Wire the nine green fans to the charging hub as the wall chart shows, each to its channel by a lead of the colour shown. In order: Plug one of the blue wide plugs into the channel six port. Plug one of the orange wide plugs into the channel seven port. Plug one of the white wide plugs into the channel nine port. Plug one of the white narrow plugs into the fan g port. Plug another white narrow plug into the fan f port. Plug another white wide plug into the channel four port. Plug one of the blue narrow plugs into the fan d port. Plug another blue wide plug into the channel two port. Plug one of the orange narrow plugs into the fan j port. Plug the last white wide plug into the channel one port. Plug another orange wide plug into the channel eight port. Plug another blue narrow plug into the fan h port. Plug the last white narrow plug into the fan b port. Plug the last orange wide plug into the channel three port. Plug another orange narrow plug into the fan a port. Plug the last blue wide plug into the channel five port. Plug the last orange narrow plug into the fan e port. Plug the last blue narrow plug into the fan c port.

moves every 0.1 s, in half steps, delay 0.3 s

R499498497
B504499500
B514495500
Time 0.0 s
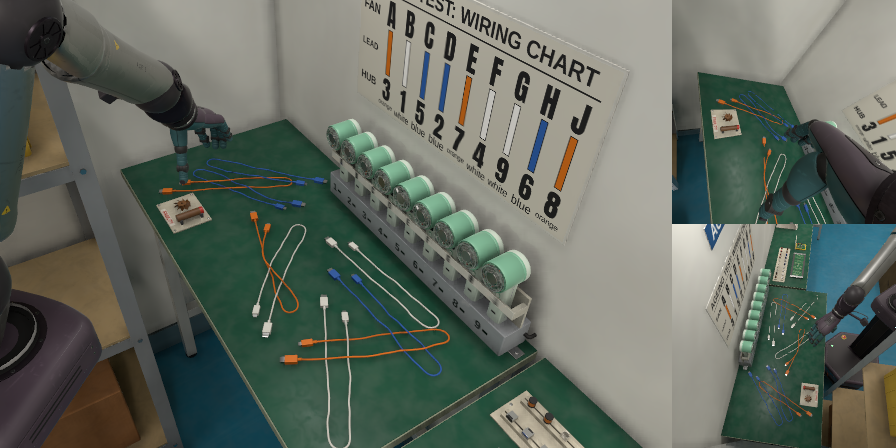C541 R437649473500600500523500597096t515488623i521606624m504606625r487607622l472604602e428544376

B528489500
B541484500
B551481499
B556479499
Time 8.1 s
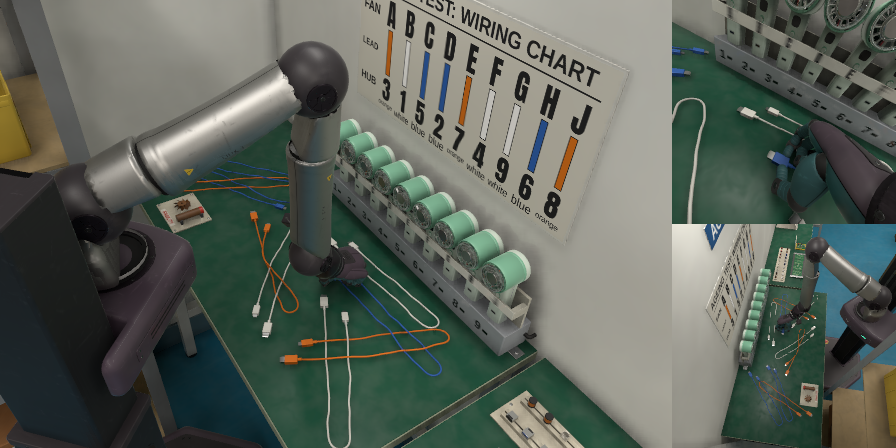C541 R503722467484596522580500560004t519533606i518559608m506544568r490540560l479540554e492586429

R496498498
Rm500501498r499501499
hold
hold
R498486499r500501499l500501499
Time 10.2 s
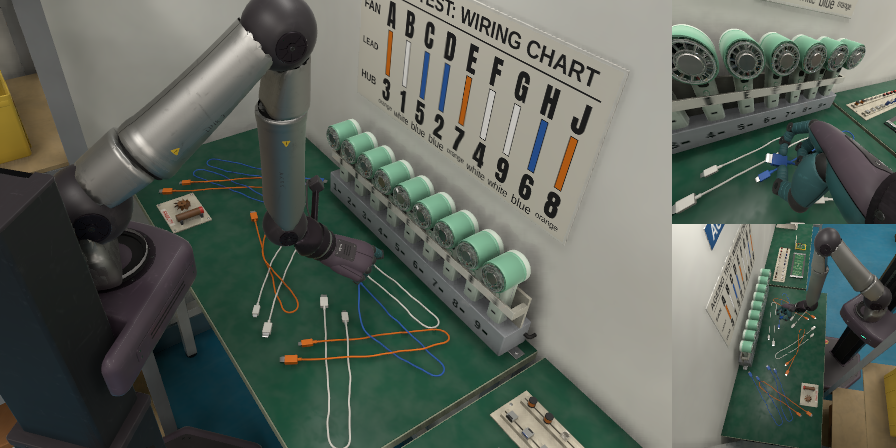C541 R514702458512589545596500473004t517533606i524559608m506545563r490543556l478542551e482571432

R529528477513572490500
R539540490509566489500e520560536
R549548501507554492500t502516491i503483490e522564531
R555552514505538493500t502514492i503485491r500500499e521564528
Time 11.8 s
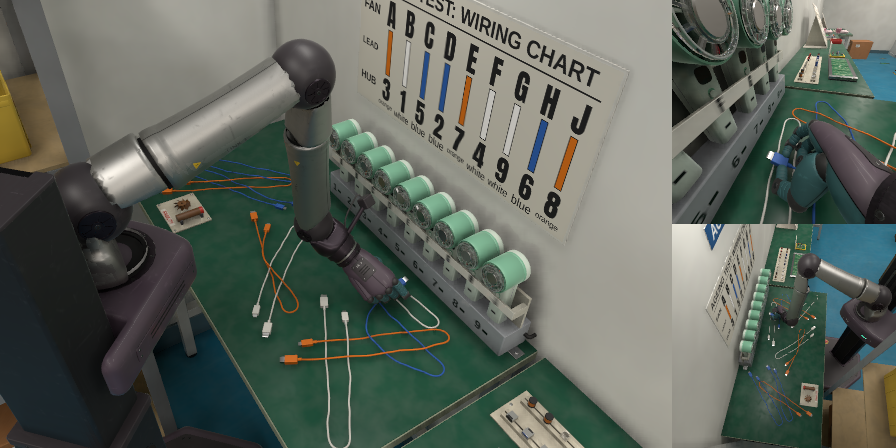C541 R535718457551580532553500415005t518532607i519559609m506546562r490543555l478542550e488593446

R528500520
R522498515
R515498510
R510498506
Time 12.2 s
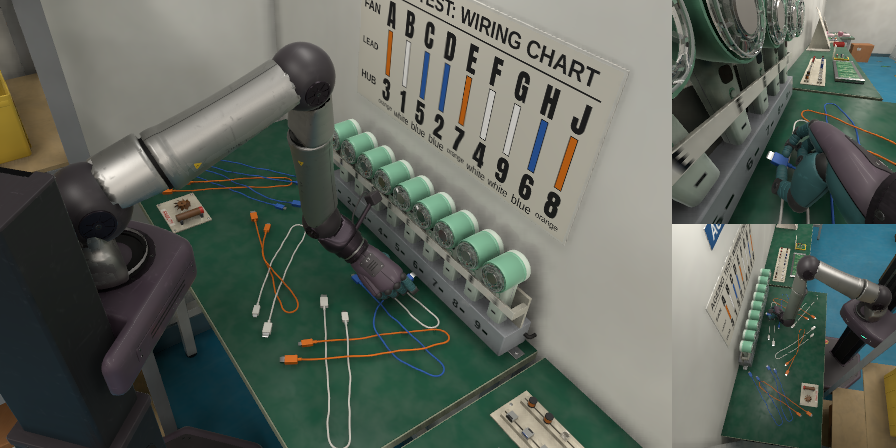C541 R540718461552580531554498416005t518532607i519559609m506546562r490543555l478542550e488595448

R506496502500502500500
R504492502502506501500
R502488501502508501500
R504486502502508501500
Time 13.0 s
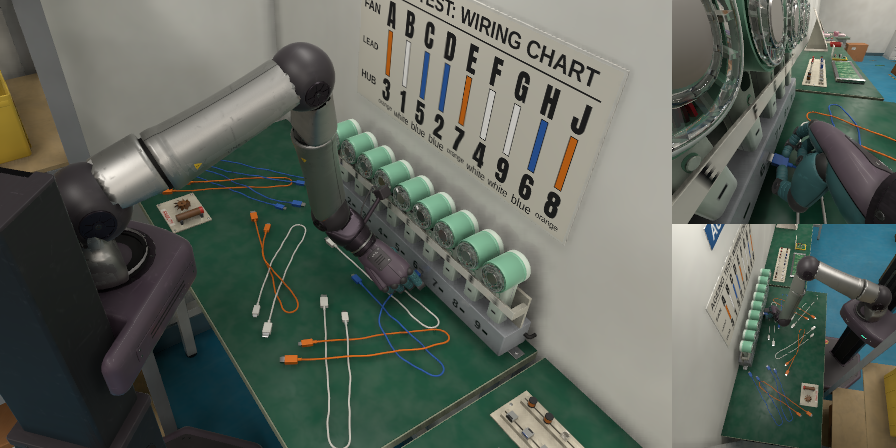C541 R543717463553580529550498413005t518533607i519559609m506546562r490543555l478542550e488595448

Rt502517491i500482489
R501498498t502519489i504481487
hold
Rt503519489
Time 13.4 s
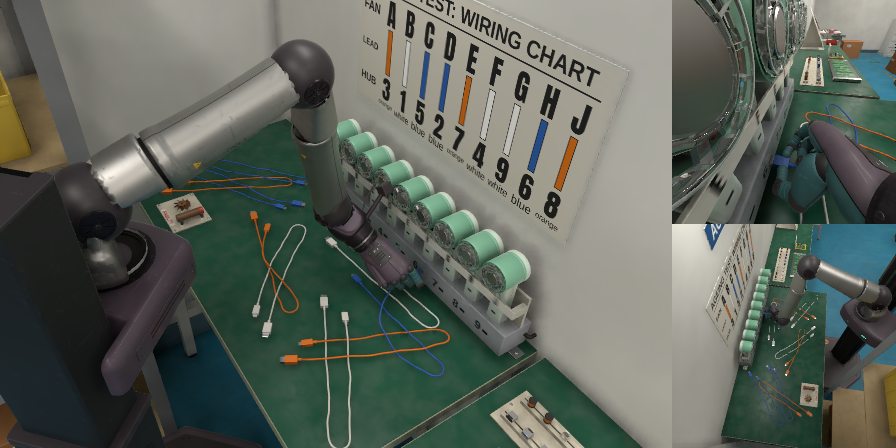C541 R543716463553580528547500412005t517533607i518559609m506546563r490543555l478542550e488594448

hold
R503498503
R505498504
R507498505
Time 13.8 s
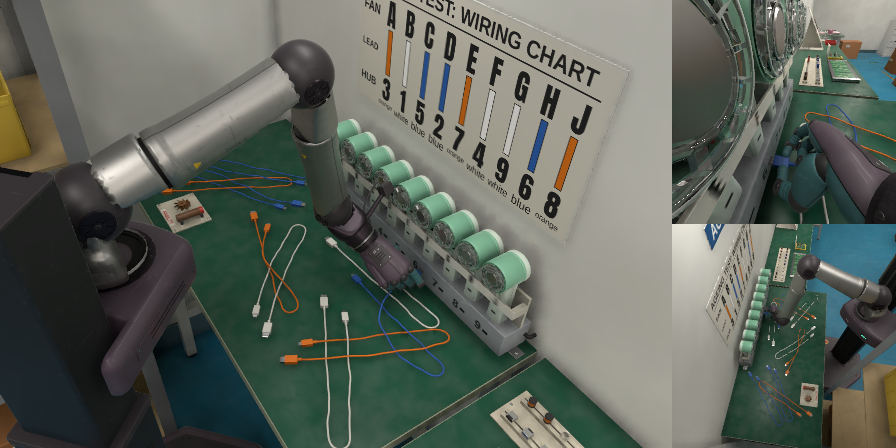C541 R544716463553580528547500412005t517533607i519559609m506546563r490543555l478542550e488594447

R508496507
R510496508
R511496509
R511498509
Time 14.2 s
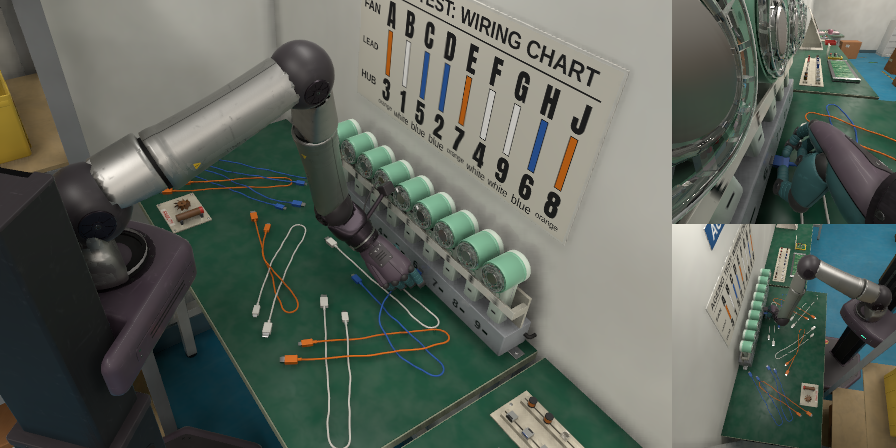C541 R544716463553580528547500412005t516533607i519559609m506546563r490543555l478542550e488594448

R511498509
hold
hold
hold
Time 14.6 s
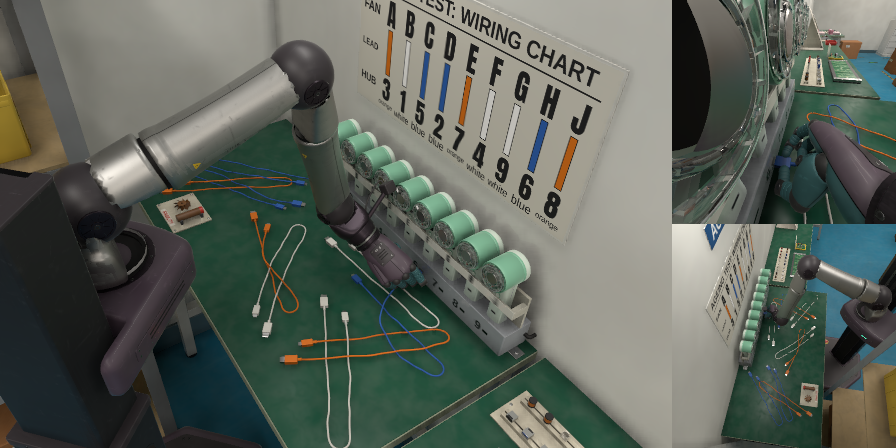C541 R545715464553580528547500412004t515533606i519559609m506546563r490543555l478542550e488594448

hold
hold
hold
hold
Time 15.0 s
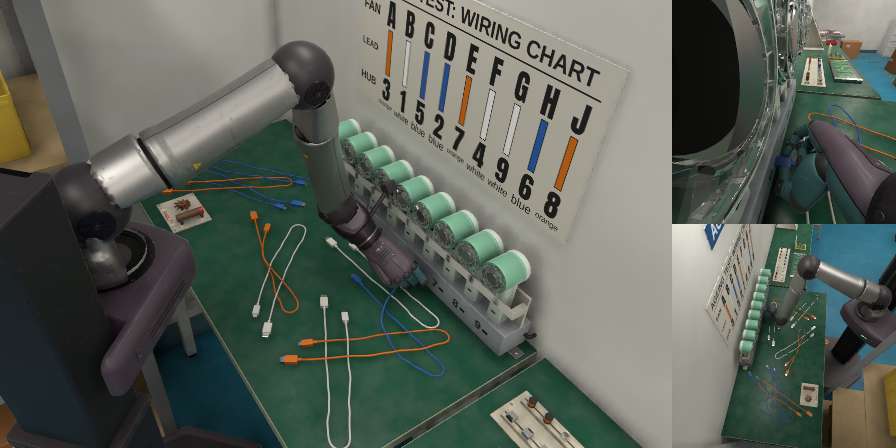C541 R545715464553580528547500412004t515534606i519559609m506546563r490543555l478542550e488594448

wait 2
R500498500
R498498499t504517491i503481488
Rt504511494i502487492m500499502r500499502l500499501
Rt503501499i500500497m500498507r500499504l501499503
Rt502493501i499509499m500499507r500498508l501498508
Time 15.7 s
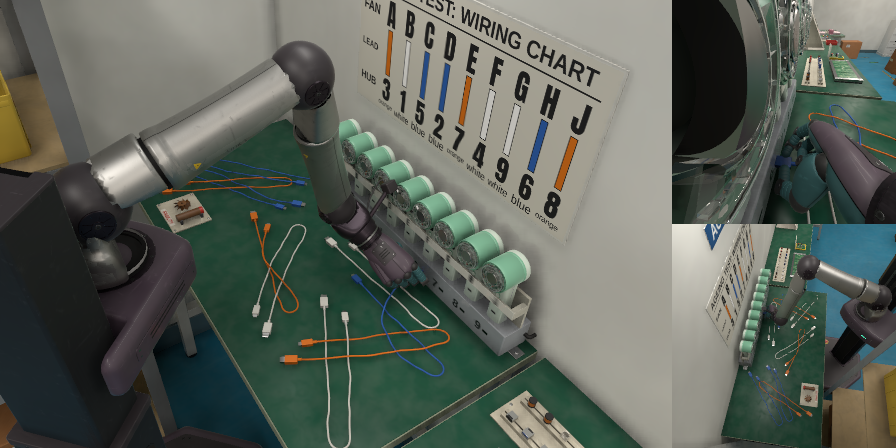C541 R546715465553580528547500412003t515534606i519559609m506546563r490543555l478542550e488594448

Rt501491501i497510499m500498508r500499505l501498505
Rt501490501i498510499m500500506l500499503
Rt500496500i498504500r500500502l500500502
Ri499500500l500500502
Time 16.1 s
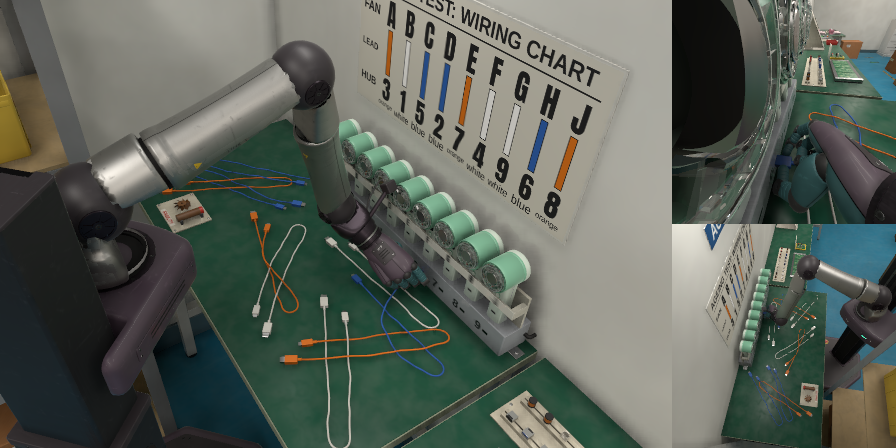C541 R546715465553580528547500412008t517531606i519564608m506544569r490541561l479540556e488594448

R497496497t500501500r500500502
R488486493r500500502l500500501
R474472483
R450460469
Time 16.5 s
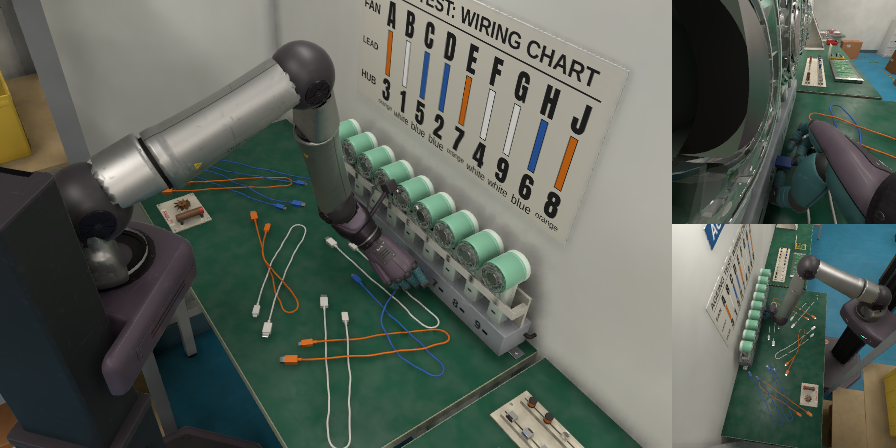C541 R546715465553580528547500412017t517524606i517569607m506544574r490541564l479539558e488594448

R433454453500494500500
R421456440497474501500
R421460429496450505500e488434450
R426468427495430507500e502440425
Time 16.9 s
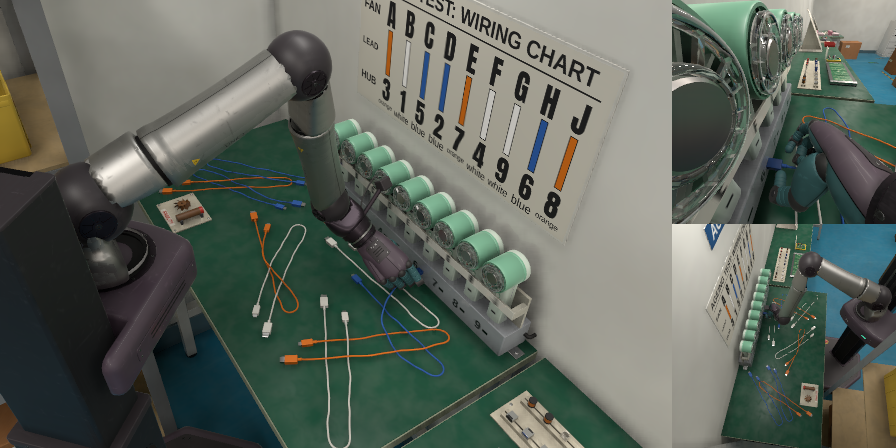C541 R541711462553580528547500412016t517525607i517569607m506544574r490541566l478539559e487590447

R432474427494416509500e514452402
R435480431493410508500e521462390
R438486434491406507500e522472377
R438494434491406505500e522482373
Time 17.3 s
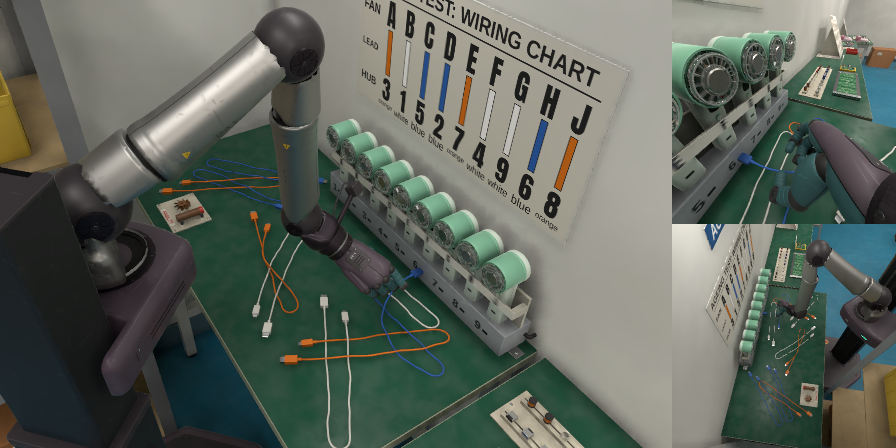C541 R529705451542582539569498428016t517525607i517569607m506544574r490541566l478539559e484579440

R440500435490404504500e518490371
R438508434490404503500e515498379
R441512433489404500500
R441516433490404498500
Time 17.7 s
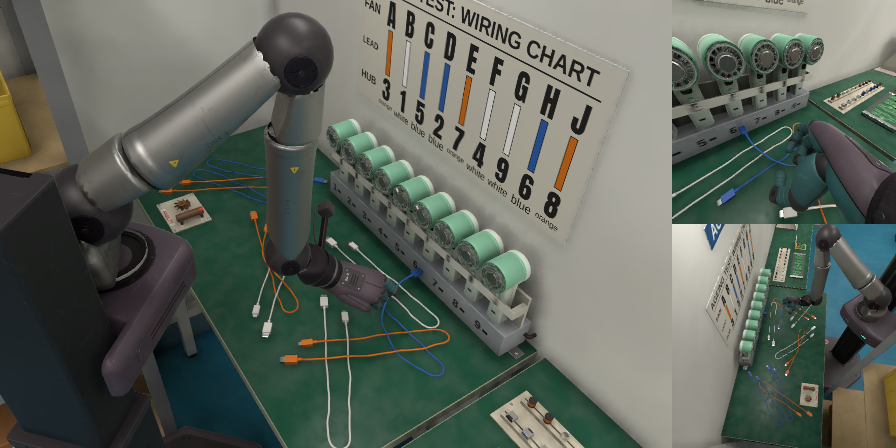C541 R518703441516586549596499472016t517525607i517569607m506544574r490541566l478539559e487574422

R441516433488404497500
R441518433489404495500
R441520433489404495500
R443522434491404494500
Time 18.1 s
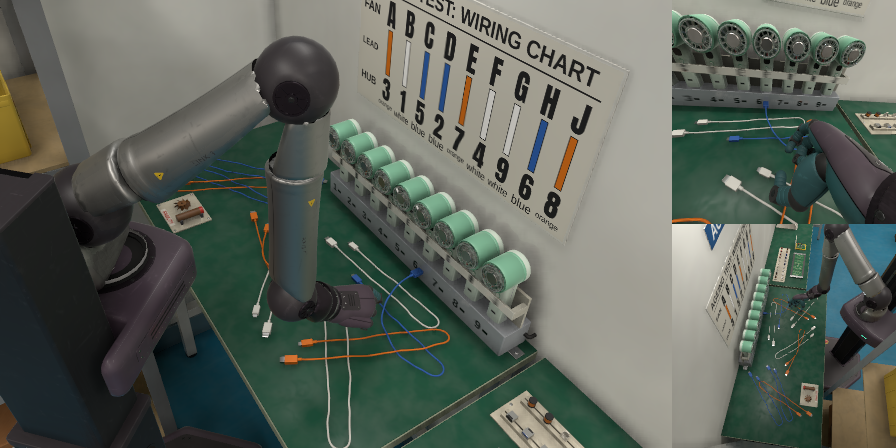C541 R507705431489588545597499524016t517525607i517569607m506544574r490541566l478539559e489574404

R443524434492406493500
R444524436493406491500
R445522439493410491500
R454518449495424491500
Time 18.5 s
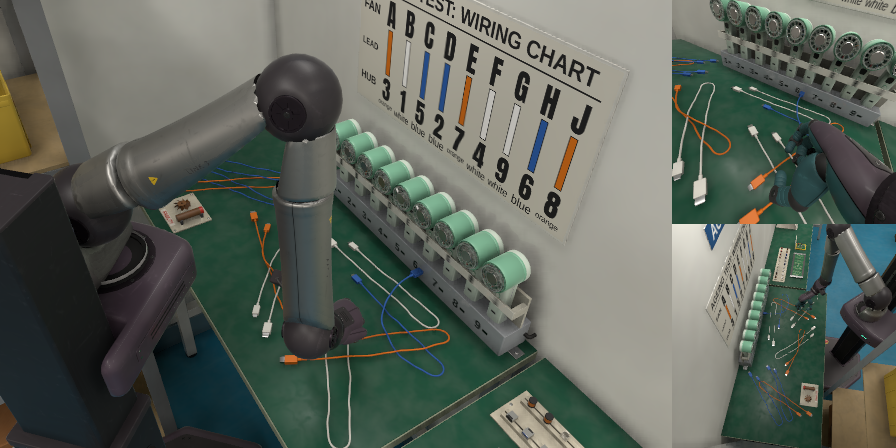C541 R497708420472591529571500570016t517525607i517569607m506544574r490541566l478539559e490576398

R465514460498442495500
R479508476499464497500
hold
hold
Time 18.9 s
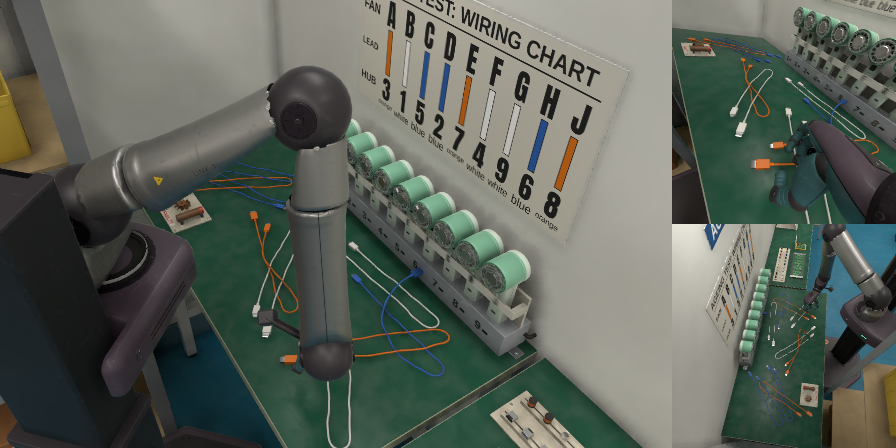C541 R488712410467594511531500595016t517525607i517569607m506544574r490541566l478539559e493580400

hold
hold
hold
hold
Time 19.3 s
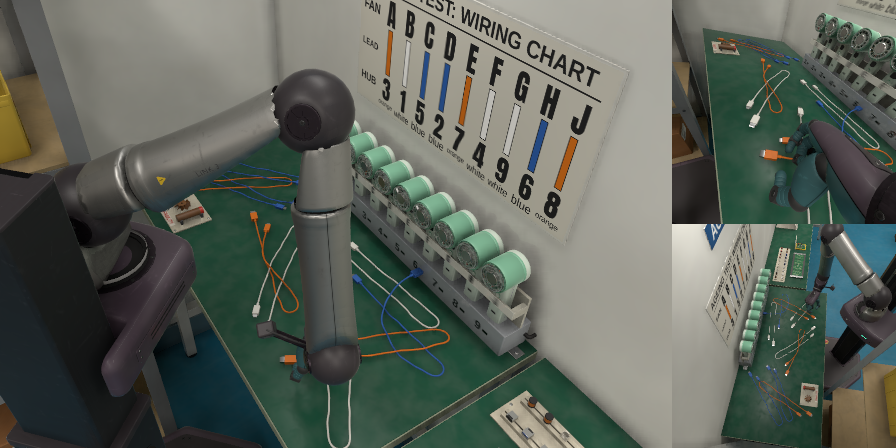C541 R486713407466594507520500598016t517525607i517569607m506544574r490541566l478539559e494582401

R499500502
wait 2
R490510513
R483522526e506514496
R478534534501498498500
R478540534
R484538524
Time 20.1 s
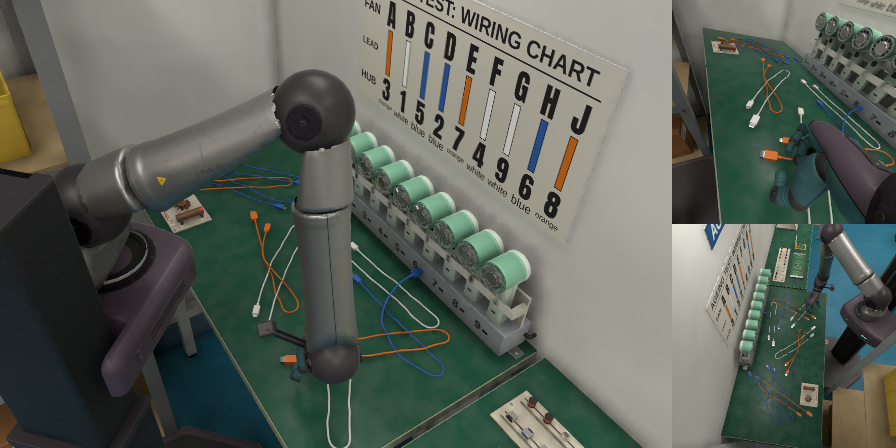C541 R486713408466594507520500598016t517525607i517569607m506544574r490541566l478539559e494582401

R490534513
R496522505
hold
hold
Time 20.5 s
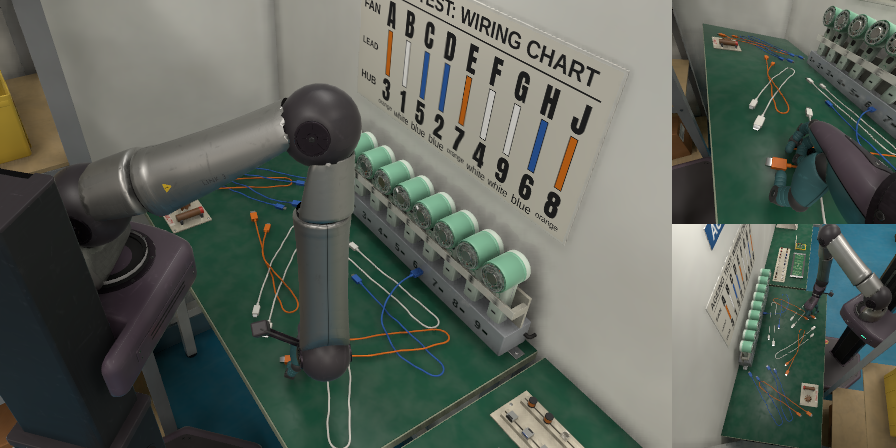C541 R483720413467594507519500598016t517525607i517569607m506544574r490541566l478539559e496587401

hold
Ri500500501
Rt500504500i500496501
R498506499
Rt500504500i500496501
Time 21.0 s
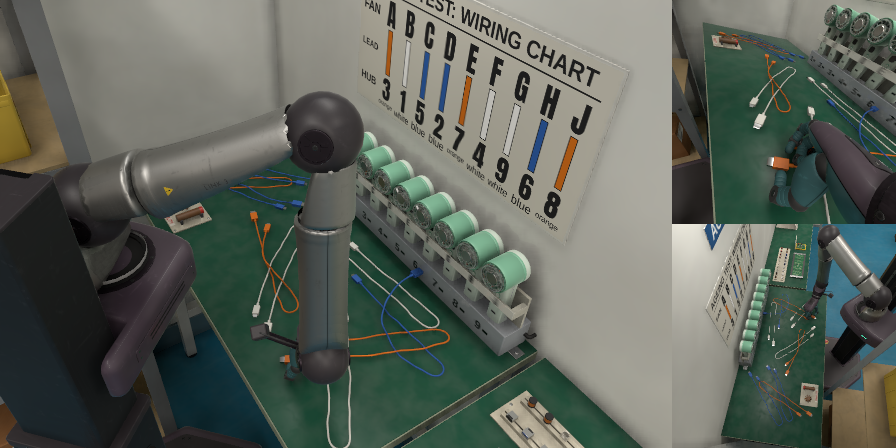C541 R483721414467594508519499598016t517525607i517568607m506544574r490541566l478539559e497589400

Rt500503500i500495500
Ri500495500
Rt500502500i500495500
Rt500497499i500495500
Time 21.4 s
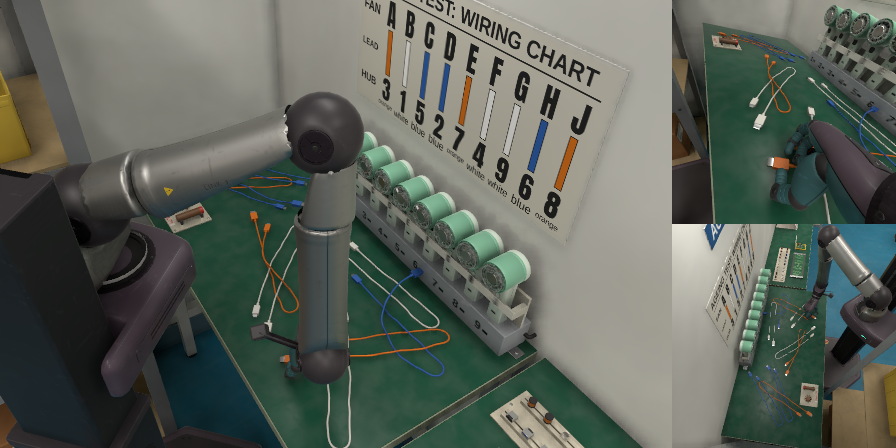C541 R482721414467594508519499598011t517529607i518565608m506544574r490541566l478539559e497589400

Ri500498500
Rt501506497i501495497m500500499r500500499
Rt501514495i502491494m500500497r500500497l501500497
Rt502519492i503487491
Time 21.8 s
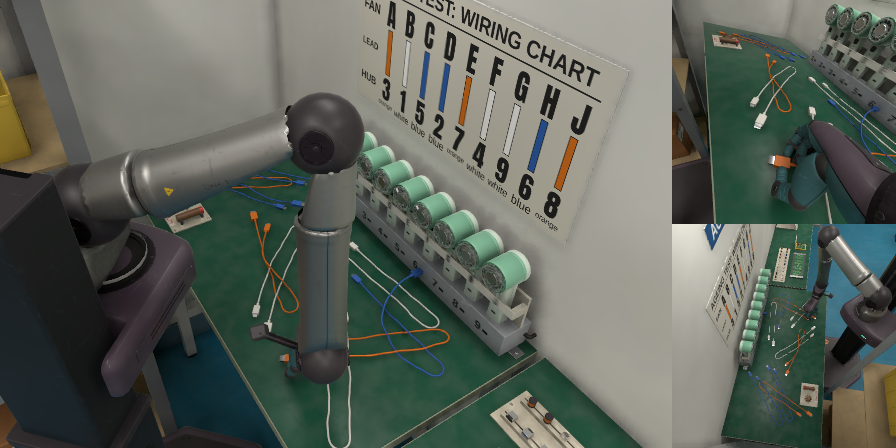C541 R482722414467594507519499598007t517530607i518560608m506544574r490541566l478539559e497589400

Rm500500497r500500497
Rt501518491i503484491m500500497r500500497l501501498
Rm500500497l500501498
Rm500500497r500500497l500500498
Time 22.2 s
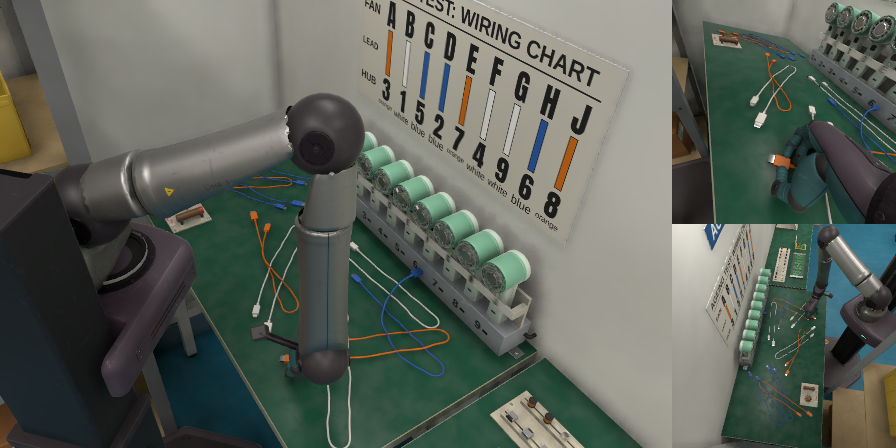C541 R482722414467594507519499598005t518531606i519558607m506544572r490541563l479539557e497589400

Rm500500497l500500498
Rm500500497r500501497l500501498
hold
R498494499m500500497r499501498l500501498
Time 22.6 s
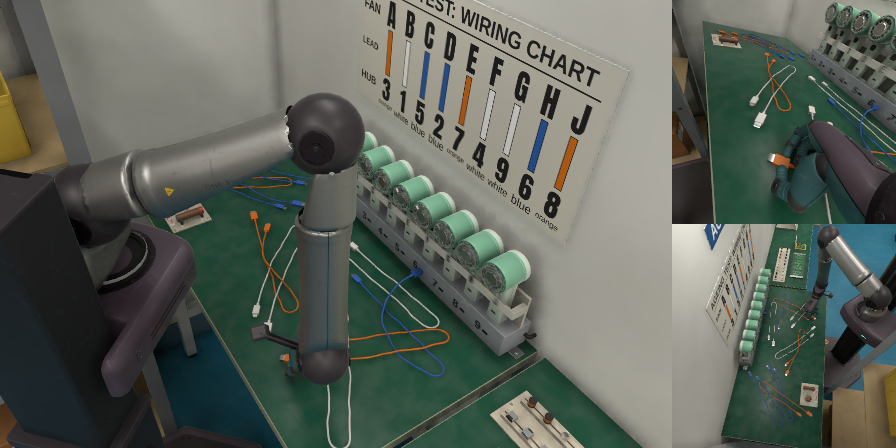C541 R483722414467594507519499598004t519532607i519559608m506544568r490541560l479540554e497589400

R498480499
R500458500500502500500t500514492i502485491m500501498r499501498
R503434503500506500500t500509495i502489494m500501498l500501499
R514432508501522503500t500506496i501492495
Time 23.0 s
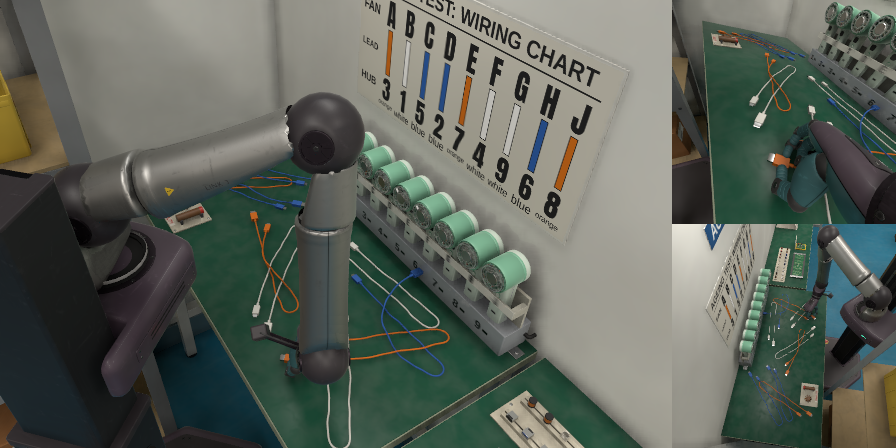C541 R483722414467594507519500598004t519533607i519559608m507544565r490542557l479541552e497589401

R527448513502542505500r500501499
R538468518503560508500e483470478
R546480521503568508500r500501500e488482471
R547486521505572509500e489486469
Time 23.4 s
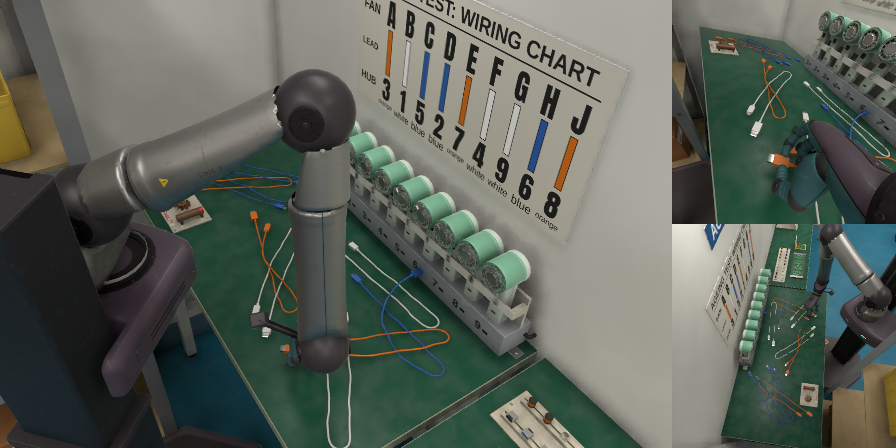C541 R483713414467594508523500597004t518533606i521559608m507545562r490542556l478542551e493581402

R547488521506572507500e490488472
R546490521506572507500
R546492521507572505500t500508496i501489494
R545496523507574505500t500506496i501491495
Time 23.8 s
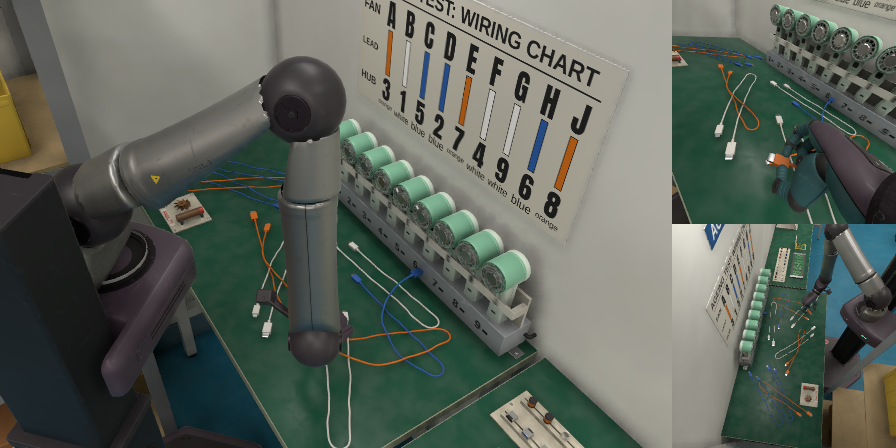C541 R490709418468592521555500583004t518533606i519559608m507545562r490543556l478542551e491577399

R547496523507574503500t500508496i501489494
R547498523507574503500t500510494i501488493
R545500523507572503500t501512494i502486492
R545500523508572501500t501514492i503485491
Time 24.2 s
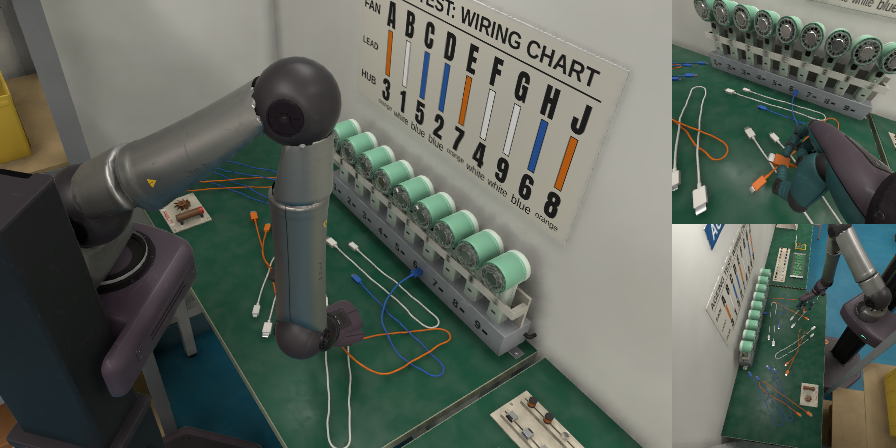C541 R499708422477590536584500554005t518533606i519559608m507545562r490543556l478542551e490576396

R544500524508574501500t501515491i504483489
R545500523509574499500t501516490
R544500524509574499500
R544500524508574497500
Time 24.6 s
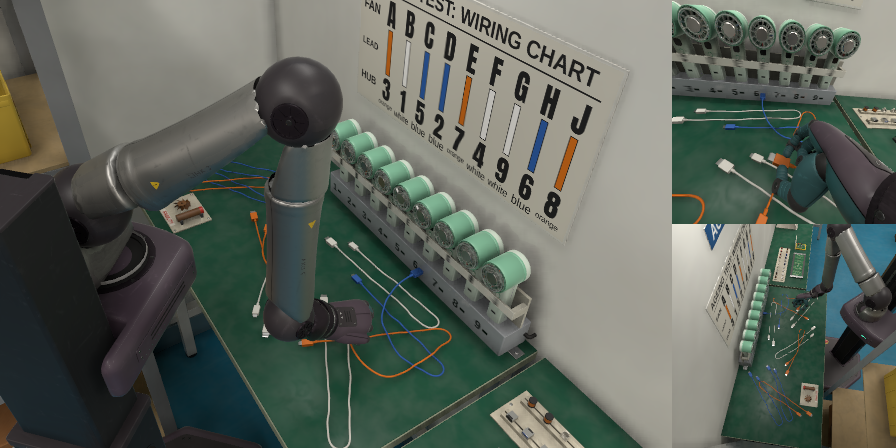C541 R507707426492588547599500516005t518533607i518559608m507545562r490543556l478542551e490577397

R546500525508574497500
R544500524506574496500
R546500525506574496500
R545502527507572494500
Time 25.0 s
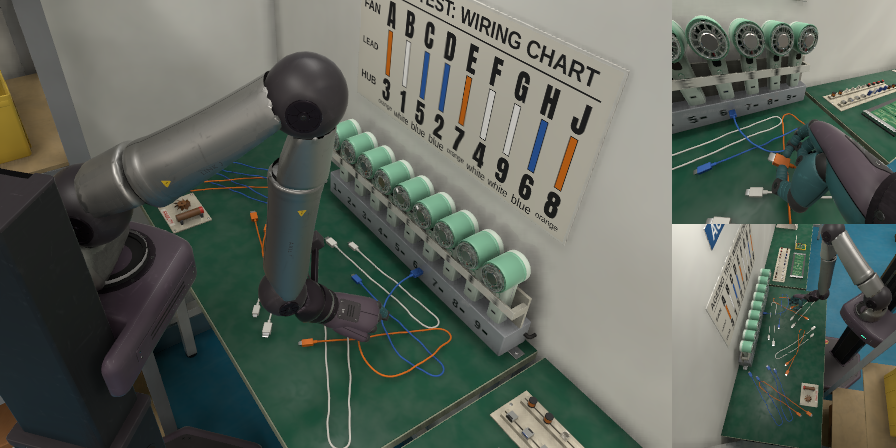C541 R516707430513585551597500475005t518533607i518559608m507545562r490543556l478542551e492578405

R548504530507572494500
R553512534505564493500e499526566
R560524539504554495500
R560534539502538496500
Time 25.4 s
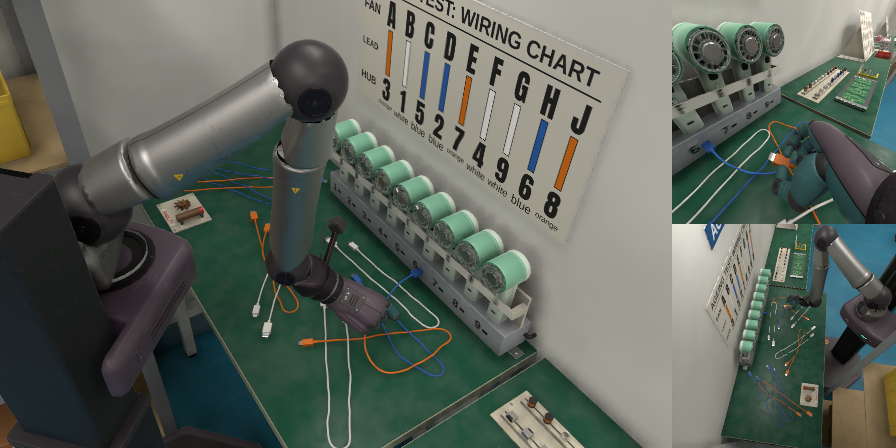C541 R524708434535583544579500438005t518533607i518559608m507545562r490543556l478542551e492580418

R558538537501524498500t500512493i503487492
R551538534501514498500t500507496i502491495r500500499
R543534528
R530526521500502500500t500506496
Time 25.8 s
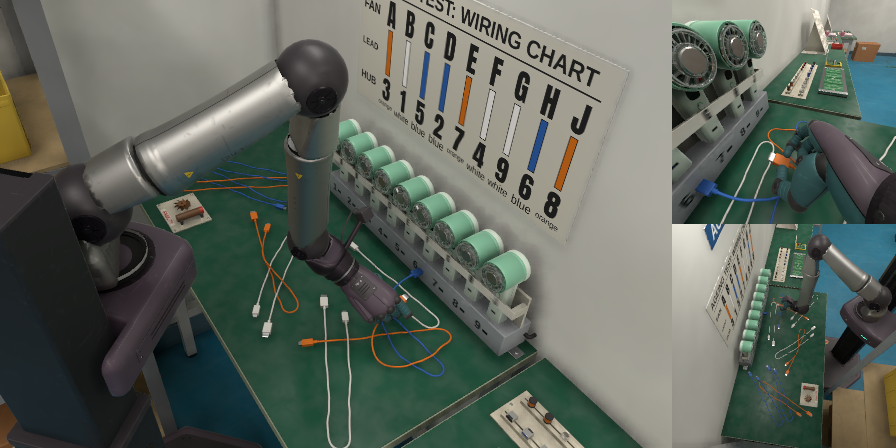C541 R534711439550580533555500417005t518533607i518559608m507545562r490543556l478542551e492585428

R518514509
hold
hold
hold
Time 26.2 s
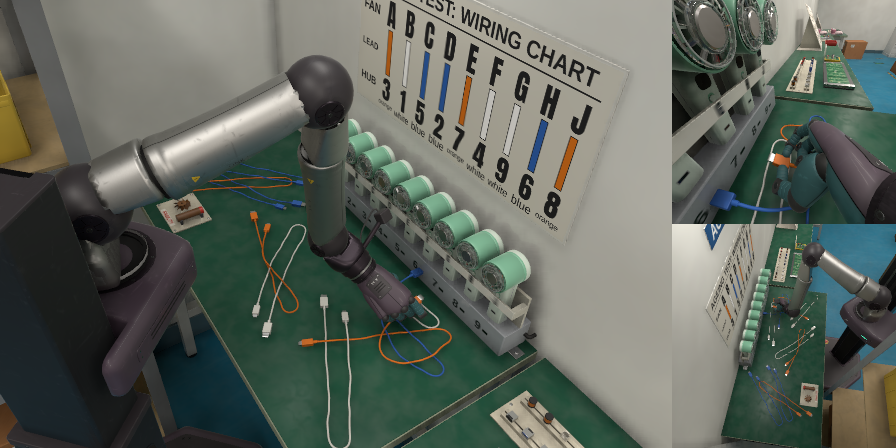C541 R542717444552580530550500413004t518533606i519559608m507545562r490543555l478542551e494593432

R498498499
hold
hold
hold
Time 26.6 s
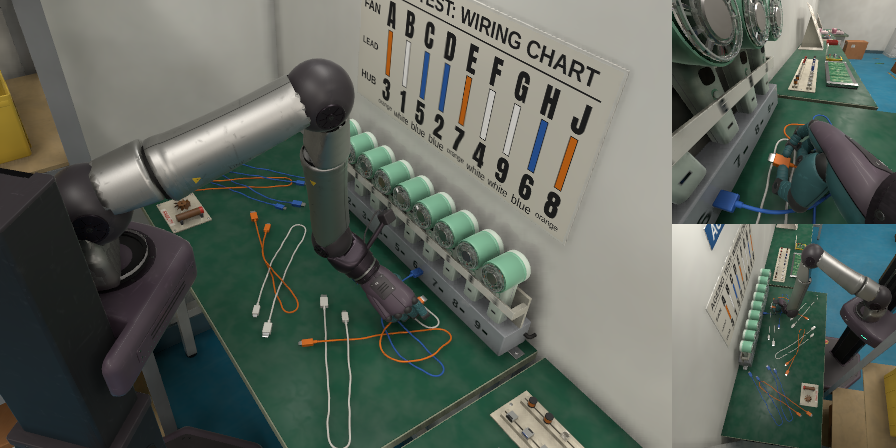C541 R543718445552580530550500414004t518533606i519559608m507545562r490543555l478542551e495593432

R510498506499502497500
R522498515495506496500
R534498522493508495500
R535498525493508497500
R532498522494504498500
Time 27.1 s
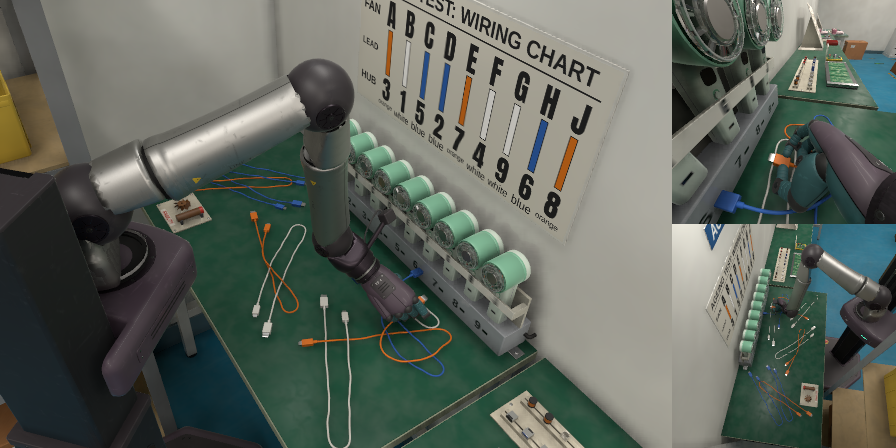C541 R544718445552580529550499413004t518533606i519559608m507545562r490543555l478542551e495593432

R524498516
R515498510
R509498506
R506496502
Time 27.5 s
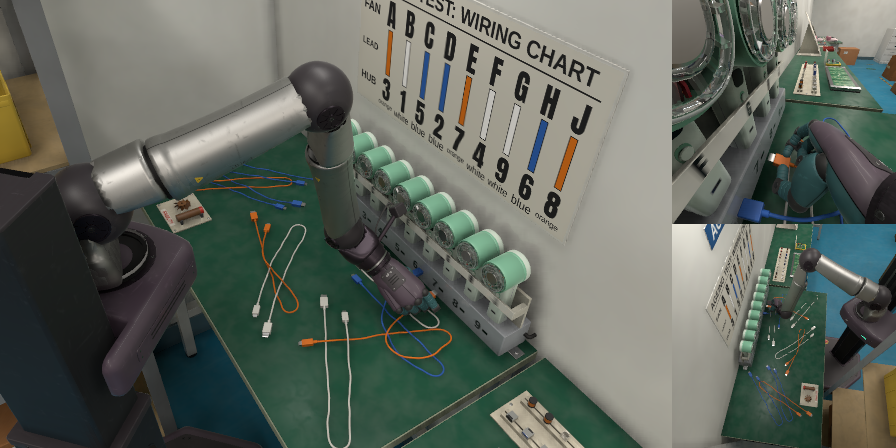C541 R550717449555580524547495412004t518533606i519559608m507545562r490543555l478542551e494596436

R504494502502502501500
R504492502
R504490502504502502500t501507496i502489494r500500501
R504490502t501509496i502488493
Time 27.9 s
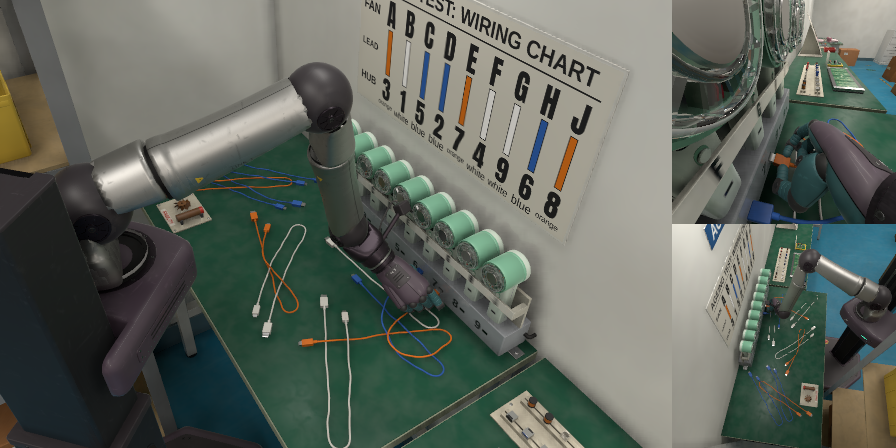C541 R552717450555580524547495412004t518533606i519559608m507545562r490543555l478542551e494597436

R503490503t501511495i502486492
R503492503503500499500t501512493i502485490
Rt502514492i502483489
R503494503t503515492
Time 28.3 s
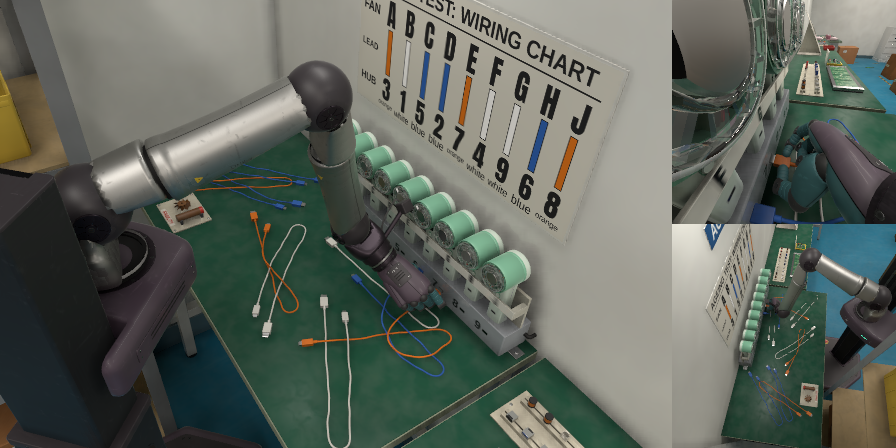C541 R552717450554580525546496411004t517533606i519559608m507545562r490543556l478542551e494596435

hold
hold
R505496504
R507496505
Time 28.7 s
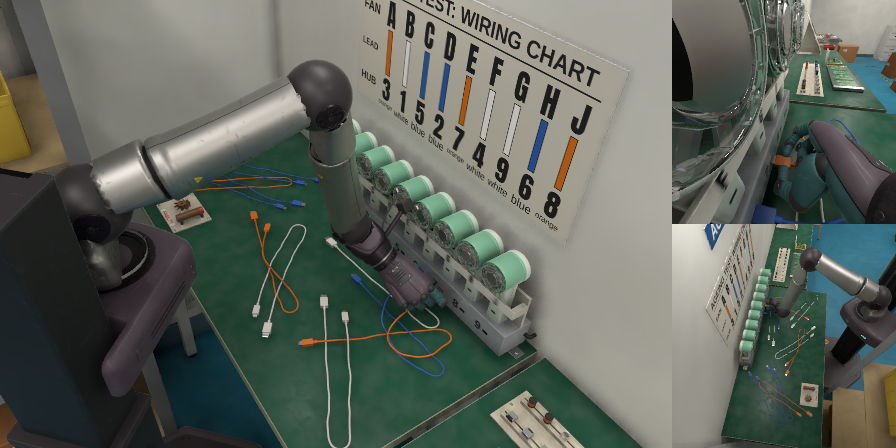C541 R553716450554580525546497411004t516533606i520559608m507545562r490543556l478542551e494595435

R508496507
R510496508
R511496511
R513496512
R514496512
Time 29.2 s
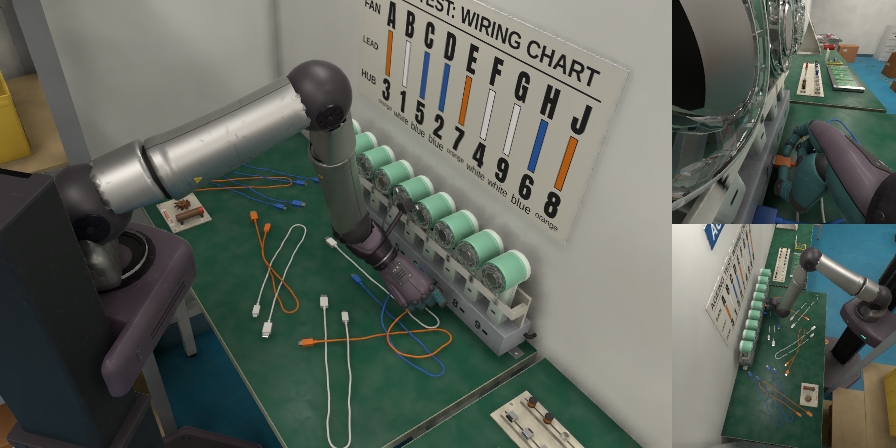C541 R553716450554580525546497411004t515534606i520560608m507545562r490543556l478542551e494595435

R514496512
hold
hold
Rt505517491i503482489
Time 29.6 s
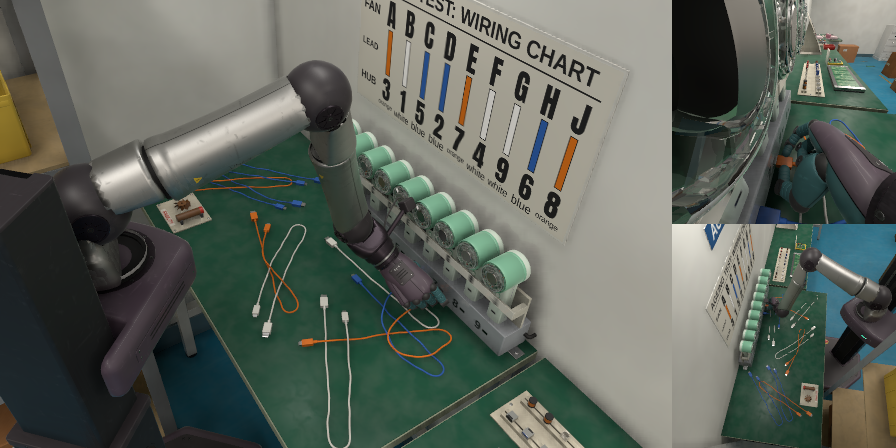C541 R554716451554580525545497411004t515534606i520560608m507545562r490543556l478542551e494596435

hold
hold
hold
R498498499
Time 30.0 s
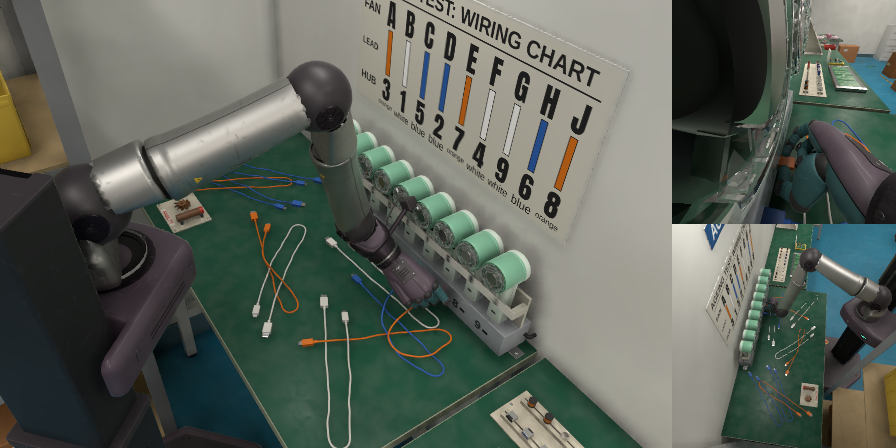C541 R555716452554580525546497411004t515533606i519560608m507545562r490543556l478542551e494596435

R489498495
R479500487
R469500481
R457502472498500499500
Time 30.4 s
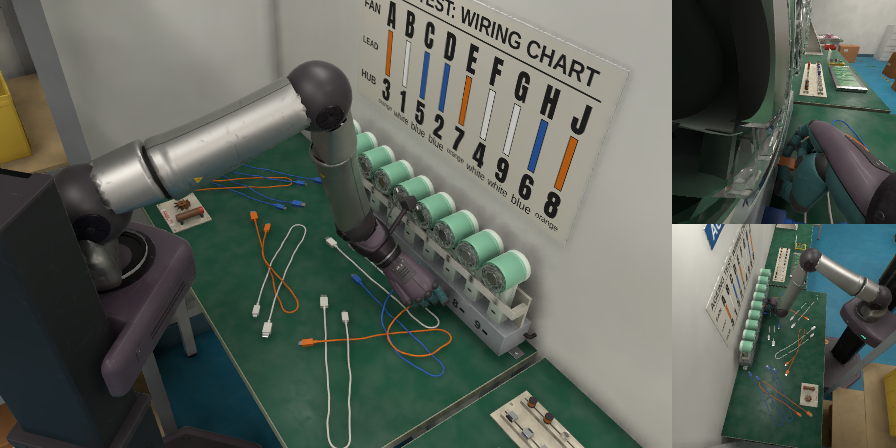C541 R555716452555580525546497411004t515533606i518560608m507545562r490543556l478542551e494596436

R445504465t500519488i504483489
R446504463496500498500e502498494
R456506471496498498500t499515491i503487492r500500499
R472506480t498510494i502491495r500501499
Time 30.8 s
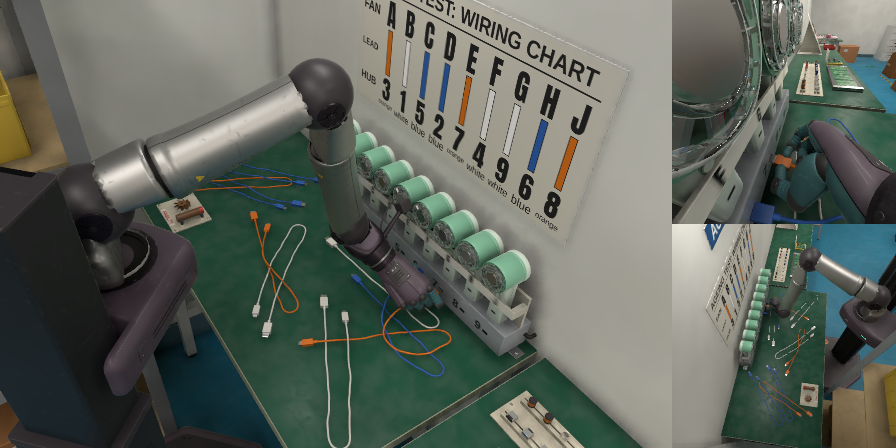C541 R550716449555580525546497411004t520533607i518558608m507545562r490543556l478542551e494595436

Rt498509495
R493500495
hold
hold
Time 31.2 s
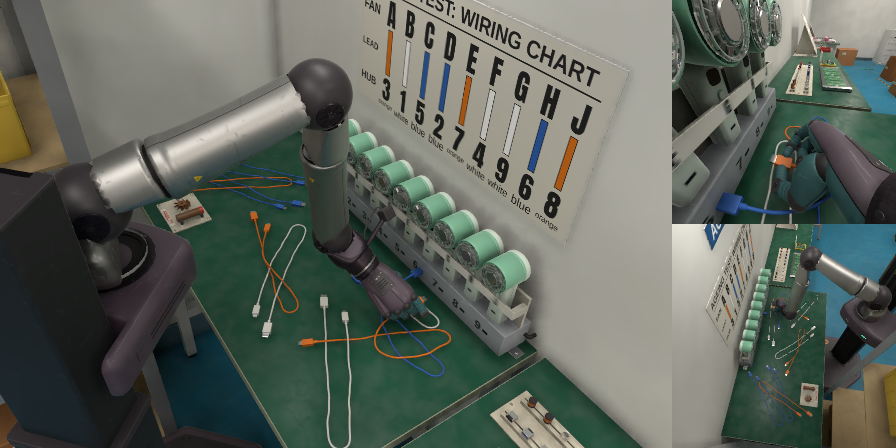C541 R544717445555580524547495412005t518532607i518559608m507545562r490543555l478542551e494595435

hold
R512496507500504500500
R524494514502506501500
R536492523502508501500
R540492525504506502500
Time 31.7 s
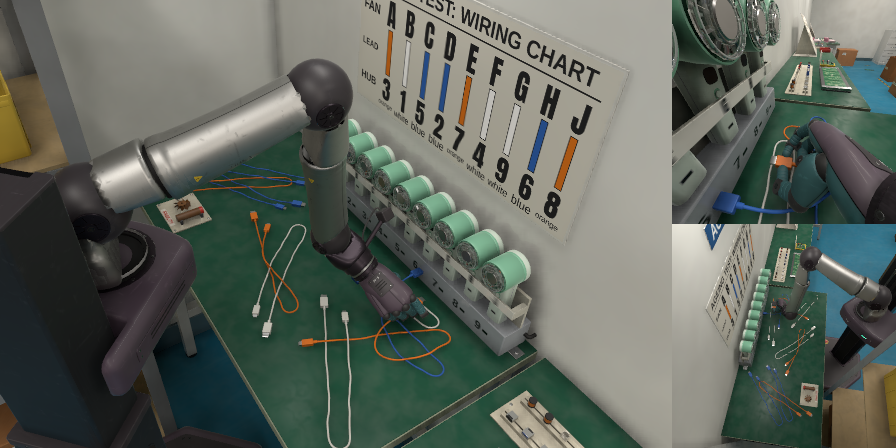C541 R544717445555580524547495412004t517533607i519559609m507545562r490544555l478542551e494595435

R534494522
R526496517
R515498510
R510498506
